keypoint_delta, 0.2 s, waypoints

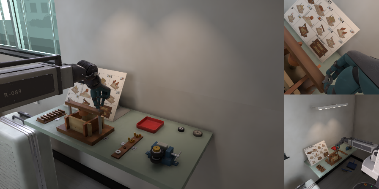R -201 415 924, 0 100 0, 28 0 96, 16, tips 15 32 122, 24 64 123, 6 62 122, -8 29 64, -17 31 57. Base. Camera 597, 1 36 93, 100 -2 0

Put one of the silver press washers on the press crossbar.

R500503499504499515495499486t501507498i499494499m500496499r500500499l500500501 B500500500
